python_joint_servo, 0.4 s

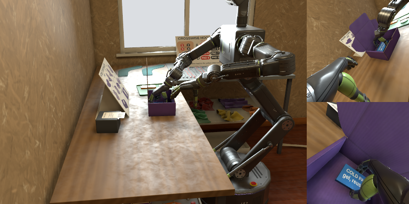R joints 58 6 -81 81 21 -82 79, 519 54 778, 0 -1 -100, 100 -5 0, 53, tips 15 12 125, 24 79 125, 6 80 125, -10 42 56, -22 41 51. L joints 108 96 -120 115 106 -31 -30, 421 360 920, 21 -14 -97, -79 56 -25, 96, tips 15 13 123, 21 -105 124, 4 -106 125, -13 -107 121, -28 -104 102. Torso joints 393. Base. Camera 700 1738 1447, -8 -93 -36, -100 10 -2
right.servo_j([1.012, 0.102, -1.420, 1.421, 0.371, -1.426, 1.380])
right.gripper.move(0.053)
right.move_thumb(0.015, 0.012, 0.125)
right.move_index(0.024, 0.079, 0.125)
right.move_middle(0.006, 0.080, 0.125)
right.move_ring(-0.010, 0.042, 0.056)
right.move_little(-0.022, 0.041, 0.051)
left.servo_j([1.888, 1.676, -2.094, 2.007, 1.848, -0.547, -0.518])
left.gripper.move(0.096)
left.move_thumb(0.015, 0.013, 0.123)
left.move_index(0.021, -0.105, 0.124)
left.move_middle(0.004, -0.106, 0.125)
left.move_ring(-0.013, -0.107, 0.121)
left.move_little(-0.028, -0.104, 0.102)
torso.move(0.393)
base.move(0.000, 0.000, 0.000)

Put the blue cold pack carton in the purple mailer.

right.servo_j([1.031, 0.107, -1.398, 1.459, 0.388, -1.475, 1.376])
right.gripper.move(0.055)
right.move_thumb(0.015, 0.009, 0.124)
right.move_index(0.024, 0.081, 0.125)
right.move_middle(0.006, 0.082, 0.125)
right.move_ring(-0.011, 0.042, 0.056)
right.move_little(-0.021, 0.042, 0.052)
left.move_thumb(0.014, 0.013, 0.123)
left.move_index(0.021, -0.105, 0.125)
left.move_ring(-0.013, -0.106, 0.121)
left.move_little(-0.028, -0.104, 0.103)
